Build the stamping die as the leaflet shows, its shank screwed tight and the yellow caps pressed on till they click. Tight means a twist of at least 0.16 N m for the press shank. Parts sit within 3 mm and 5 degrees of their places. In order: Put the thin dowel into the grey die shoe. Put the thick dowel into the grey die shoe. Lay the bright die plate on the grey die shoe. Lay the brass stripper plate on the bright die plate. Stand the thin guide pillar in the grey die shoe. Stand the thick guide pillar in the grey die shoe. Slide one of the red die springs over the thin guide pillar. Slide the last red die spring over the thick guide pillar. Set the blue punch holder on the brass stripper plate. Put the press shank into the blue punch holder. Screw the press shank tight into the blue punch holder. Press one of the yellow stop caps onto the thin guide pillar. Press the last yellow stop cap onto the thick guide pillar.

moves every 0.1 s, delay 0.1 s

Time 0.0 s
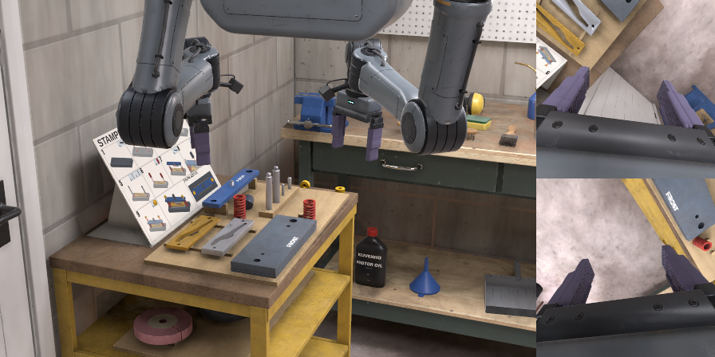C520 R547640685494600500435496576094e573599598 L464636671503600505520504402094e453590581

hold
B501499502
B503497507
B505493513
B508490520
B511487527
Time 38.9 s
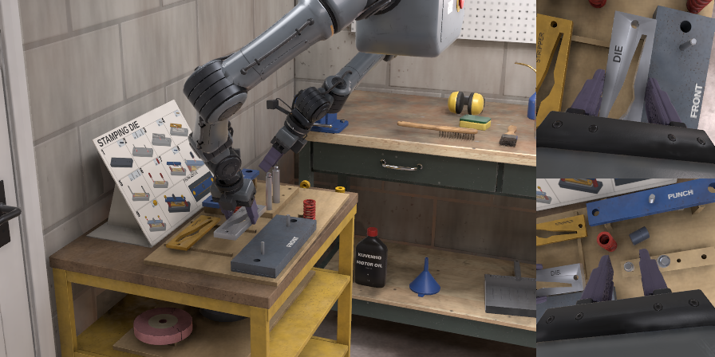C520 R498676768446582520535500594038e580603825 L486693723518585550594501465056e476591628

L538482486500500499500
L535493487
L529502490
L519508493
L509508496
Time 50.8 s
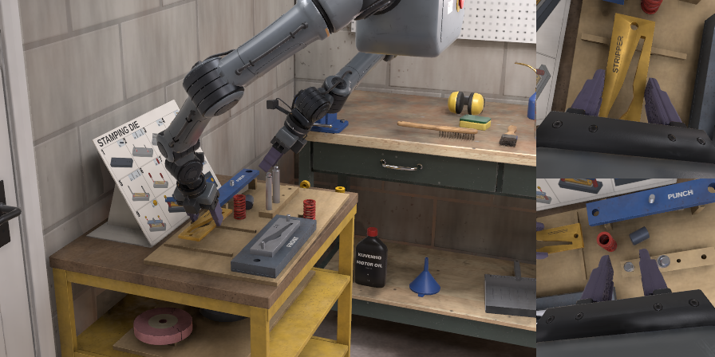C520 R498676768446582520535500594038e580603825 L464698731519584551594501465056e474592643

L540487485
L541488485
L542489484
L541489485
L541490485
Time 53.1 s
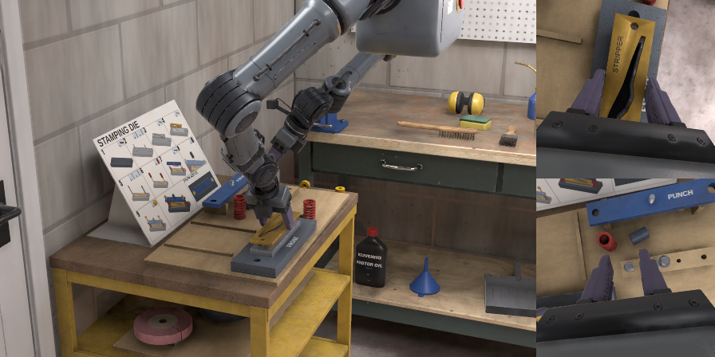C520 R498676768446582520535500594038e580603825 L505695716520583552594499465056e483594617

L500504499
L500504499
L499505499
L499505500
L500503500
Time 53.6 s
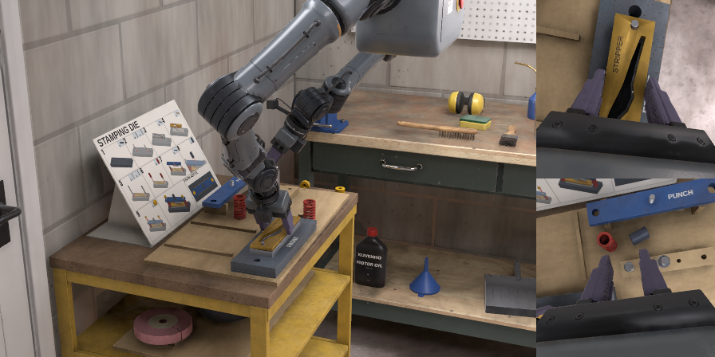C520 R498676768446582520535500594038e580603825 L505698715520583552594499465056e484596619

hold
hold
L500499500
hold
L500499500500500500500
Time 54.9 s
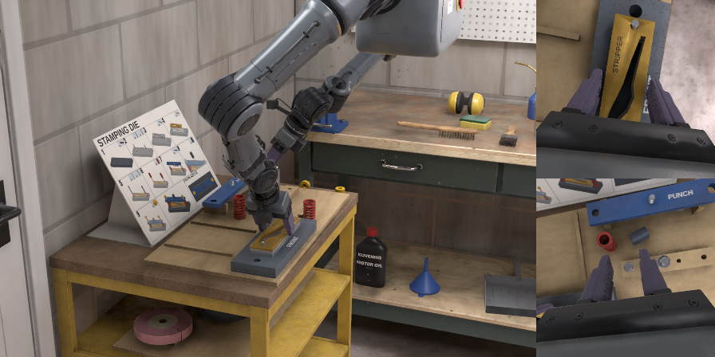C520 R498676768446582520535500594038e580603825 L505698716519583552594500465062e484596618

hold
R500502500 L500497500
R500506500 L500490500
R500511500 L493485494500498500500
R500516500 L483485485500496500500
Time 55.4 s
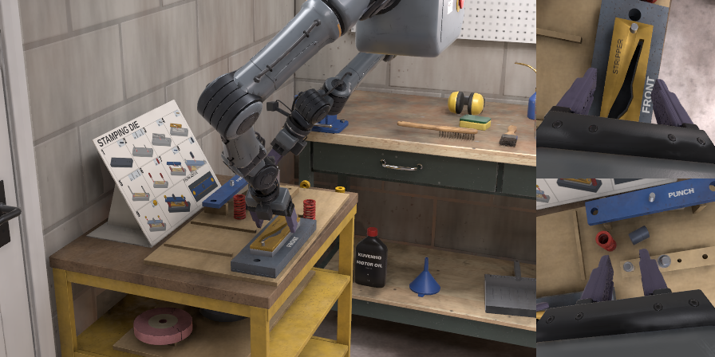C520 R498678768446582520535500594038e580604825 L505695715519583552594500466076e484595618

R500517500 L474485476500493500500
R500516500 L468483472500491500500
R500513500500500501500 L466482470501490500500
R500510500 L465482470501490500500
R500505500 L465482469500490499500
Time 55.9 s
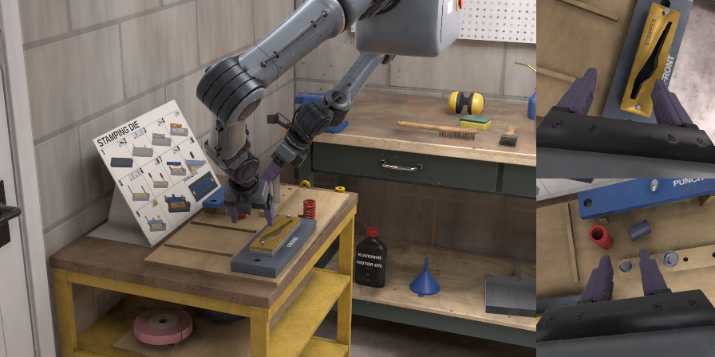C520 R498686768446581520535500594038e578605823 L489686701511583555598500481076e485584604

L464482470500490500500
L465482470501490500500
L465482469501490500500
L464483469501490500500
L464483469500489500500
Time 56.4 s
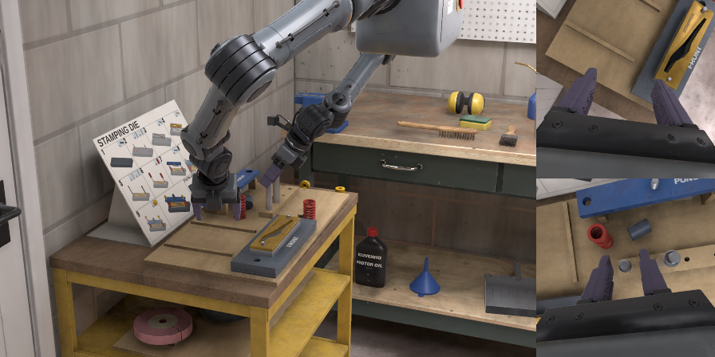C520 R498687768445581520535500594038e578605822 L470676684500582557600500500076e490572591

L466485470500490500500
L469488472501491500500
L473494476501493500500
L480500482500496500500
L487503489
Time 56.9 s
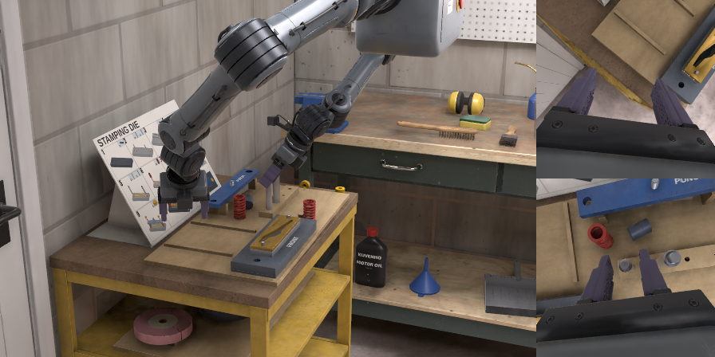C520 R498687768445581520535500594038e578605822 L453670669491582557599500516076e495564584

L495502496
hold
hold
R500501500
R500501500500500500462
hold
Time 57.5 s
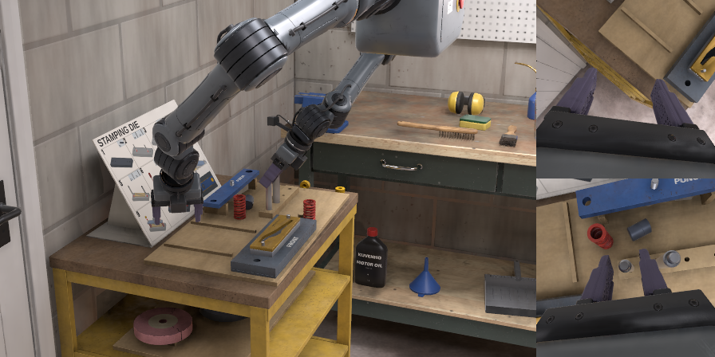C520 R498687769445581520535500594038e578605822 L451671667491582557599500517076e495564584

hold
hold
hold
hold
R500499500
R500494500
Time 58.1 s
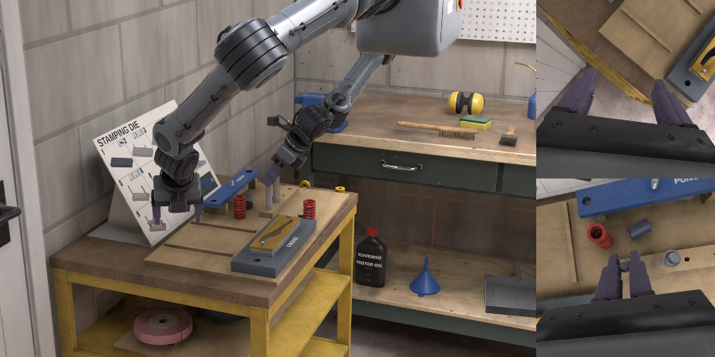C520 R498687769445581520535500594016e578605822 L451671667491582556599500516076e495564584

R500487500
R500481500
R500475499
R499470492500497500500
R498468484500494500500
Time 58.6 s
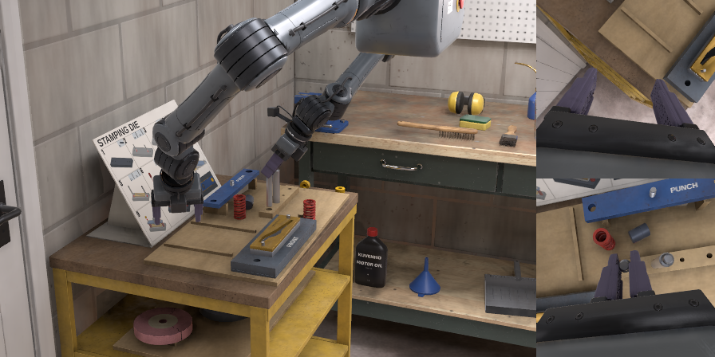C520 R498679768446581520535500594016e579603825 L451671667491582557599500516076e495564584

R496468472500491500500
R496470462500488500500
R496479454500486500500
R495489450500485500500
R495496448500486500500
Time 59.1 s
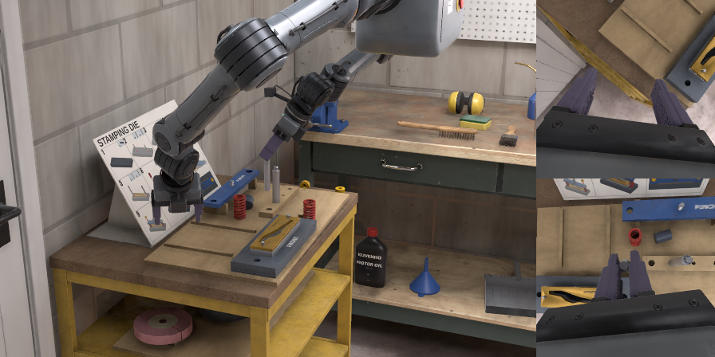C520 R497664752443582510516500599016e576605822 L451671667491582556599500516076e495564584

R495498447499486500500
R496499447499486500500
R496499447500486500500e485516470
R496499447500486500500e487515468
R496499448500486500500e488514467
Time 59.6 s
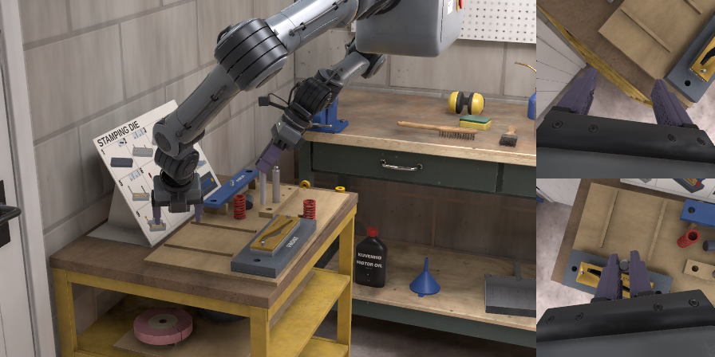C520 R494663723442582494489500599016e564613808 L451671667491582556599500516076e495564584

R497500448500486500500e488512466
R496502448499486500500e489511465
R497511451499486500500e488508468
R498520457500487500500e487504472
R498527469500491500500e488501479
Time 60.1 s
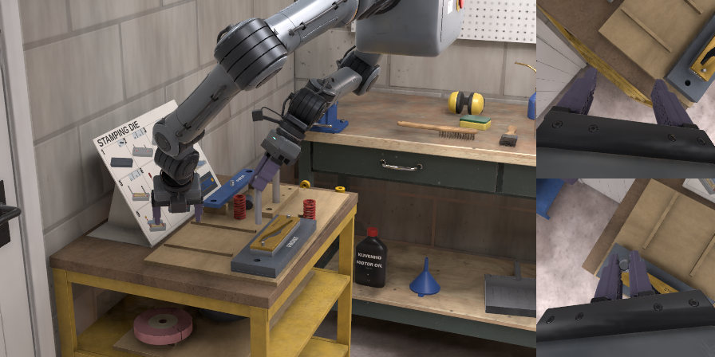C520 R492664697446582480466500594016e558619789 L451671667491582556599500516076e495564584

R499529480499495500500e491499486
R500524490e494499491
R500516495500499500500e497500495
R500508498
hold
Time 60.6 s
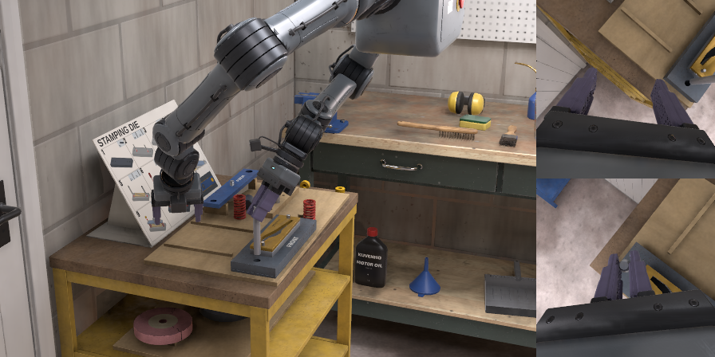C520 R492678683448582474455500589016e553619781 L451671667491582556599500516076e495564584

hold
hold
hold
R499501500
R499502499500500501500
R500503499
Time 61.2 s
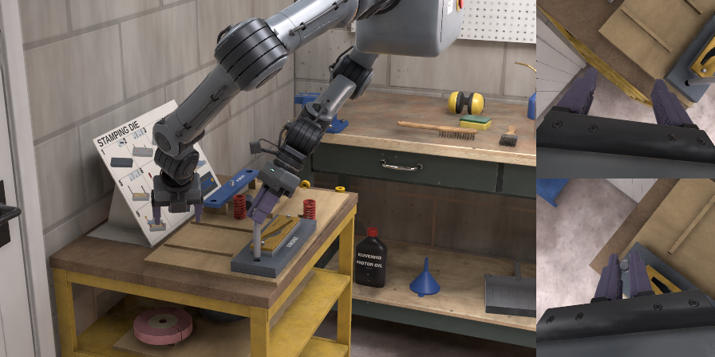C520 R492679683449582474455500589016e553619781 L451671667491582556599500516076e495564584

R500504500
R500505500
R500505500
R500505500
R500506501
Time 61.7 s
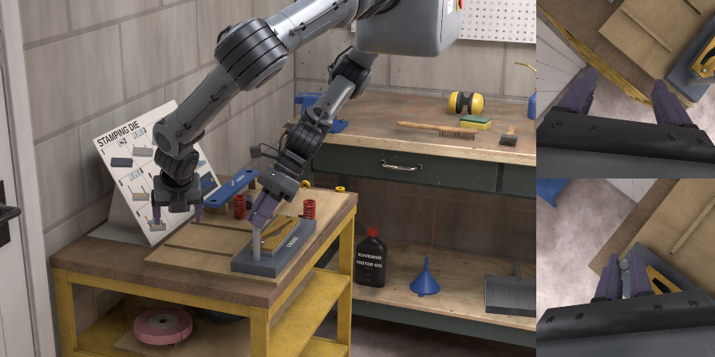C520 R492681683448581474455500589016e552619780 L451671667491582556599500516076e495564584

R499505500
R499505500
R500504500
R500504500
R500505501
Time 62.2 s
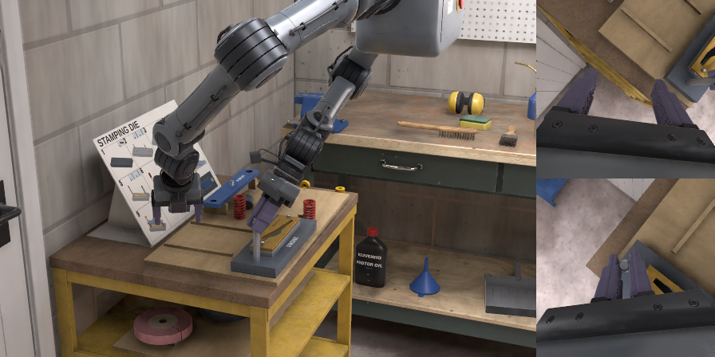C520 R492684683448581474455500589016e552619780 L451671667491582556599500516076e495564584

R499505501
hold
R500502501
hold
hold
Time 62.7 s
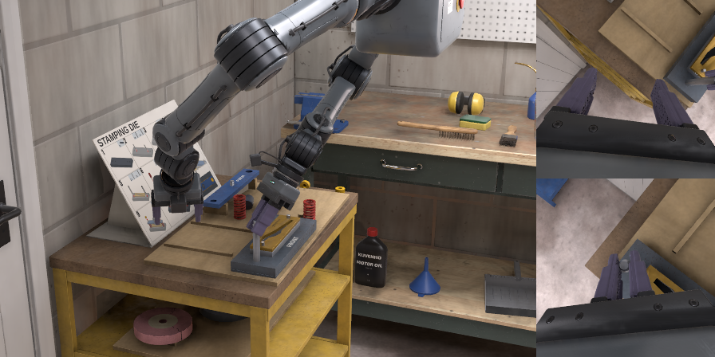C520 R492686683448581473455500589016e552619779 L451671667491582556599500516076e495564584

R500500500
hold
L500500500
hold
hold
hold
hold
hold
R500500500500500500523
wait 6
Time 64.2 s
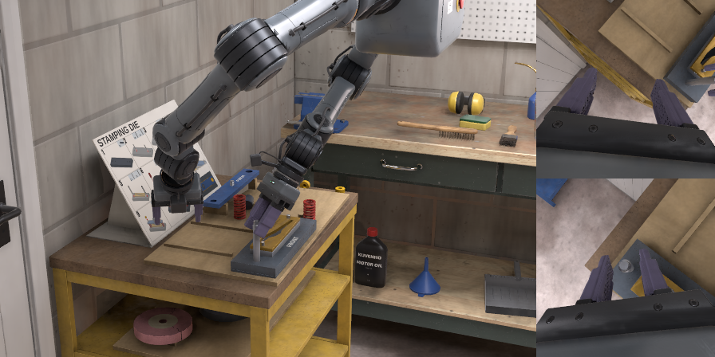C520 R492686683448581474455500589039e552619779 L451671667491582556599500516076e495564584

hold
R501500501
R505499503
R511498506
R516496509
R517491510
R511479509500501500500
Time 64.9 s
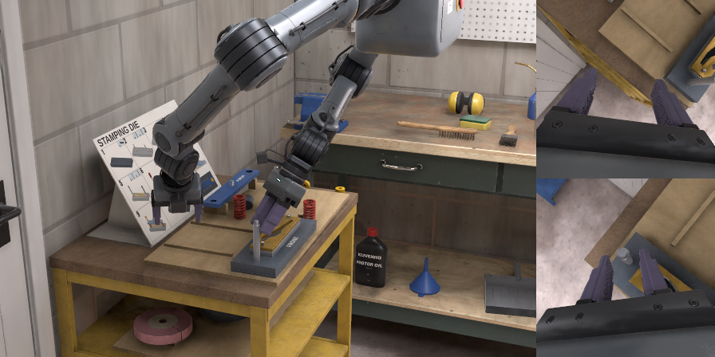C520 R496685685448581474455500589039e553619783 L451671667491582557599500516076e495564584

R503469512501504499500
R500468525501507499500
R501475538500508499500
R502486549500508499500e521495534
R502495552500508499500e523492535
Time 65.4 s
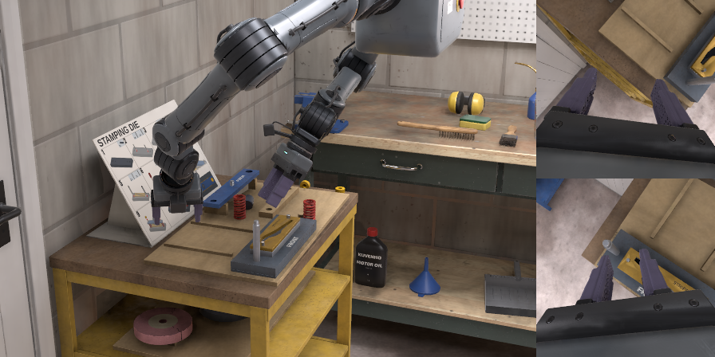C520 R499671697447582478463500593039e558617794 L451671667491582556599500516076e495564584

R502500553501508500500e523490535
R502500553501508500500e524488533
R502500553500508499500
R502500553500508499500
R502500553500508499500
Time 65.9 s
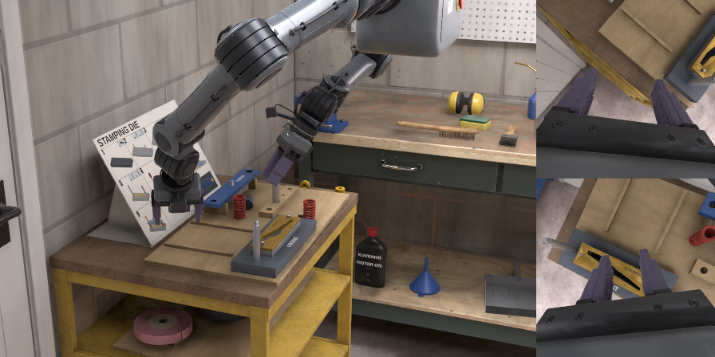C520 R500669726445583487477500597039e572612813 L451671667491582557599500516076e495564584

R502500554501509500500
R502500553501508500500
R502500553500508499500
R503501553500508499500
R503502552500508499500
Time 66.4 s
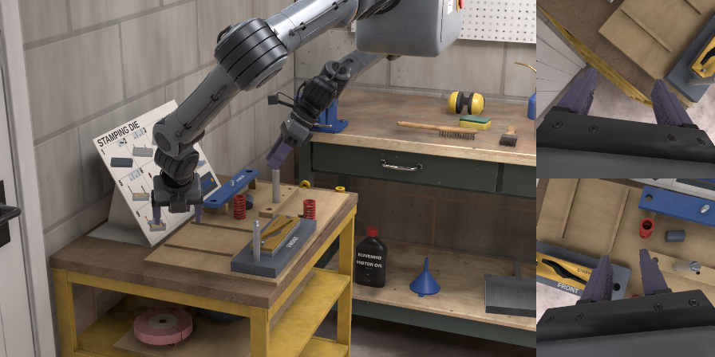C520 R501669755445583496493500600039e586602827 L451671667491582557599500516076e495564584

R502506548500507499500
R502511541501506499500
R501513529501504500500
R500513518
R501508508
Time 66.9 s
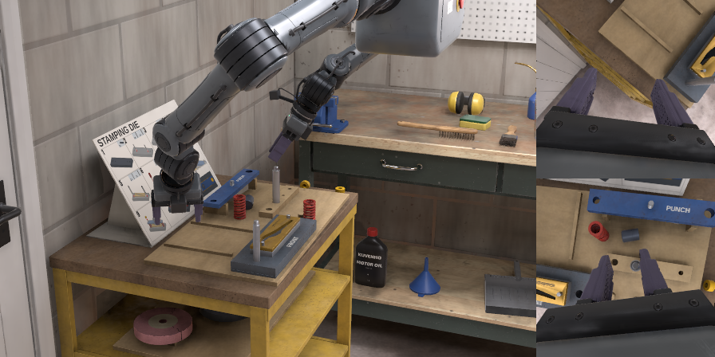C520 R502673779446584503504499600039e594593834 L451671667491582557599500516076e495564584

hold
hold
hold
R500505500500501500500
R500510500
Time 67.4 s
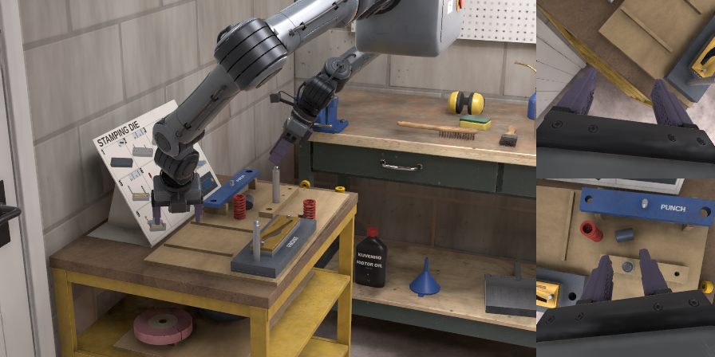C520 R502675781446584503505499600039e594593834 L451671667491582556599500516076e495564584

R500515499
R500518499
R501518499499500500500
R501516500
R500512501
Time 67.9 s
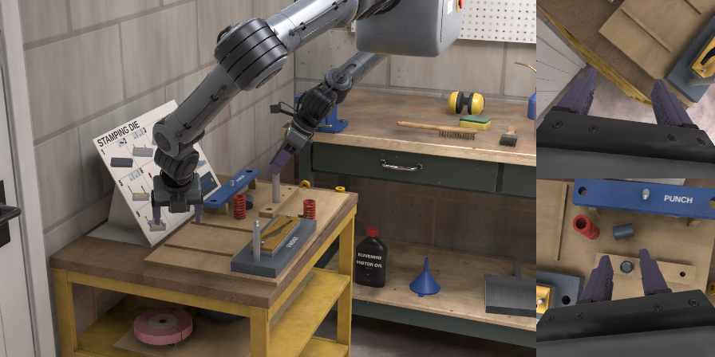C520 R503683781446584503505499600039e594596832 L451671667491582556599500516076e495564584

R500508500
R500504500
hold
hold
R500500500500500500462
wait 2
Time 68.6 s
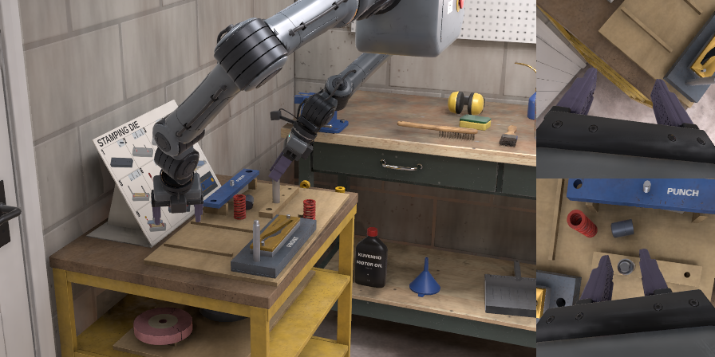C520 R503687781446584503505500600039e593598831 L451671667491582556599500516076e495564584

hold
hold
hold
R500499500
R500494500
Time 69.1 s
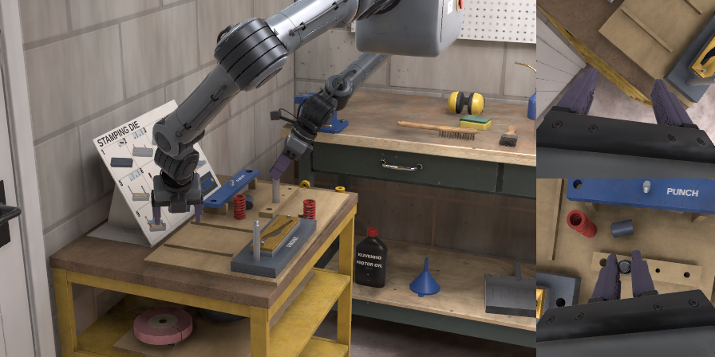C520 R503687781446584503506500600020e593598831 L451671667491582556599500516076e495564584

R500487500
R500480500
R500477498
R503480485500498500500
R507486470500496500500
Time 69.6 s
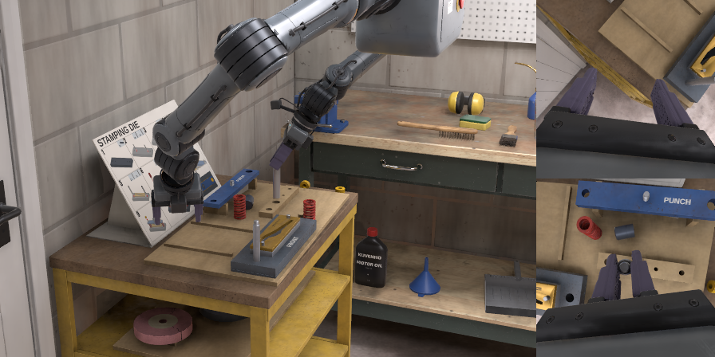C520 R503679780446584503505500600020e594595833 L451671667491582557599500516076e495564584

R511492458500493500500
R513495453500491500500
R513497451500490500500
R512499452500490500500
R511503457500492500500
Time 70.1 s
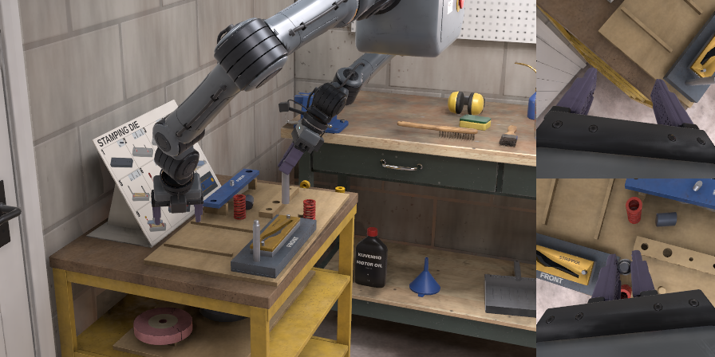C520 R510676756446584495490500599020e592600828 L451671667491582556599500516076e495564584

R509506465499495500500
R507507476499497500500
R505506486
R502503494
hold
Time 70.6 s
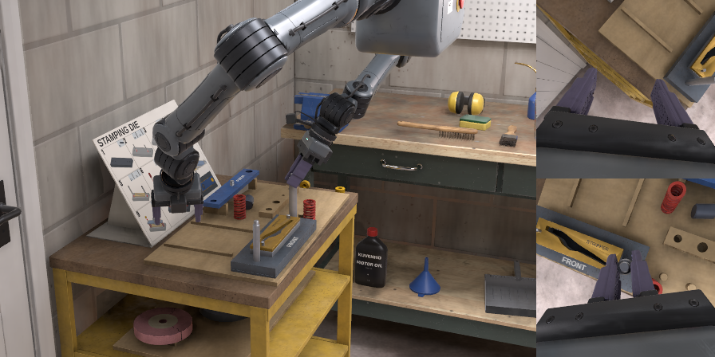C520 R514679742447584490483500598020e587607822 L451671667491582556599500516076e495564584

hold
hold
hold
R500501500501500501500
R500502501
R500503501
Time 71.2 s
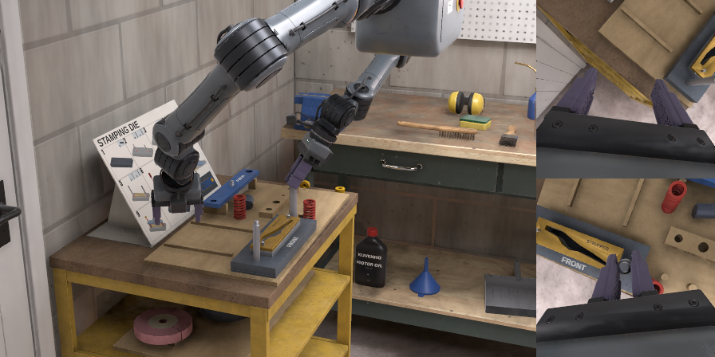C520 R514679742446584491483500598020e587608821 L451671667491582556599500516076e495564584

R500504501
R500505500
R500505500
R500505500
R500504500
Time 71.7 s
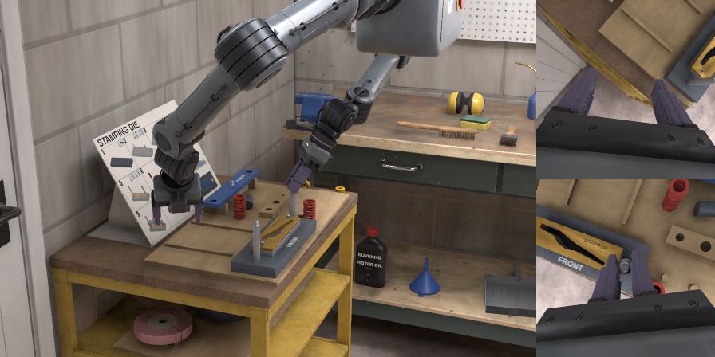C520 R513682742446584491483500599020e586608821 L451671667491582556599500516076e495564584

R500504500
R499505500
R500505500
R500504500
R500505500
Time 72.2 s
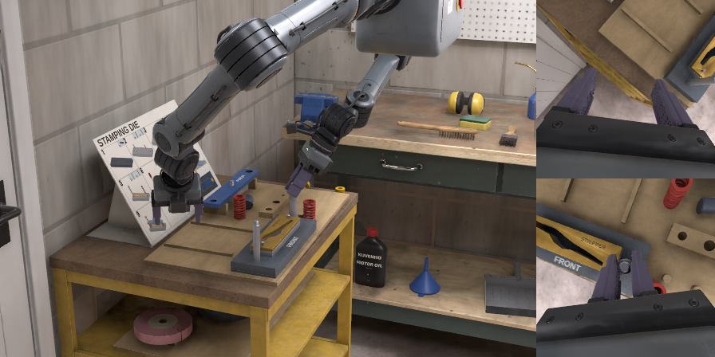C520 R513685742446584491483499599020e586609820 L451671667491582556599500516076e495564584

R499505500
R500503501
hold
hold
R500499500
hold
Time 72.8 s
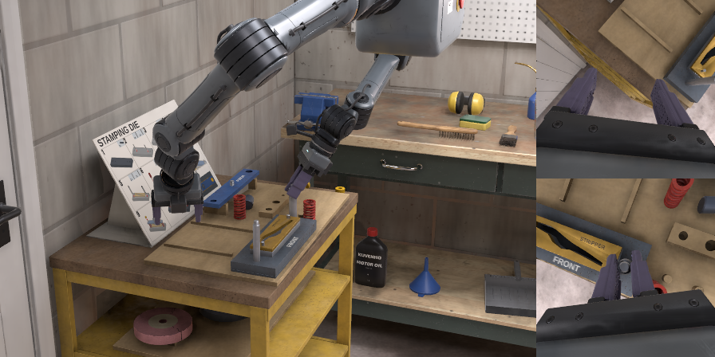C520 R513686742446584491483500599020e586609819 L451671667491582557599500516076e495564584

hold
hold
R500500500500500500537
hold
hold
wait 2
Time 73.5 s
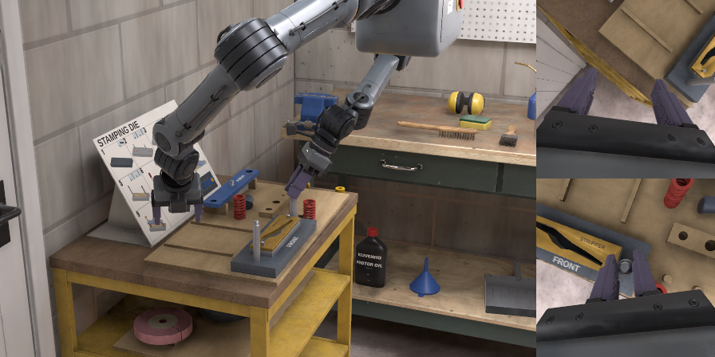C520 R513686742446584491483500599030e586609819 L451671667491582556599500516076e495564584

hold
hold
R500495500
R500489500
R500481501
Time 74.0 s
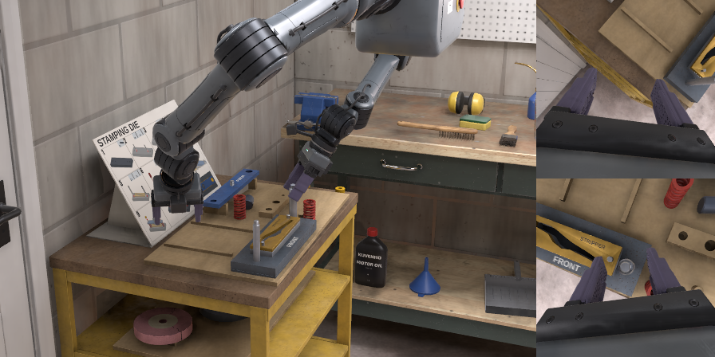C520 R513685742446584491483500598057e586609820 L451671667491582556599500516076e495564584

R499473501
R489473506500500501500
R477480513500499501500
R466494521500499502500
R460508526499499502500
